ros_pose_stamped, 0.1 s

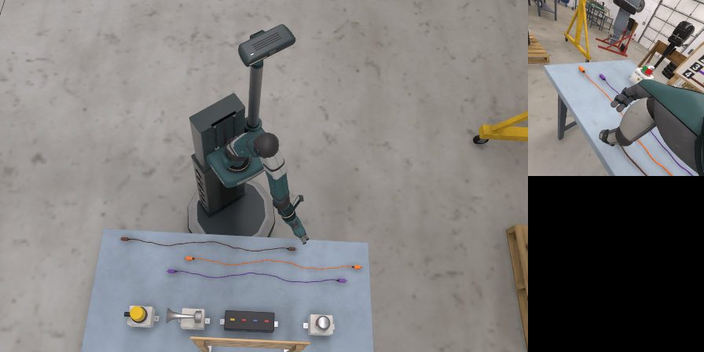R 496 76 965, 10 26 -96, 97 -22 5, 50, tips 15 15 124, 24 79 125, 7 79 125. Base. Camera 877 -552 3116, -30 27 -91, 57 82 5
pose: {position: {x: 0.4956, y: 0.0761, z: 0.9654}, orientation: {x: -0.771, y: -0.621, z: -0.123, w: 0.069}}
gripper: {position: 0.0496}
thumb: {thumb_x: 0.0153, thumb_y: 0.0146, thumb_z: 0.1241}
index: {index_x: 0.0236, index_y: 0.0789, index_z: 0.1255}
middle: {middle_x: 0.0066, middle_y: 0.0795, middle_z: 0.1249}
base: {forward: 0.0000, left: 0.0000, turn_left: 0.000}

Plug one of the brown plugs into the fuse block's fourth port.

pose: {position: {x: 0.4941, y: 0.0765, z: 0.9656}, orientation: {x: -0.770, y: -0.621, z: -0.124, w: 0.070}}
gripper: {position: 0.0499}
thumb: {thumb_x: 0.0154, thumb_y: 0.0146, thumb_z: 0.1241}
index: {index_x: 0.0236, index_y: 0.0791, index_z: 0.1255}
middle: {middle_x: 0.0066, middle_y: 0.0796, middle_z: 0.1249}
base: {forward: 0.0098, left: -0.0001, turn_left: -0.020}
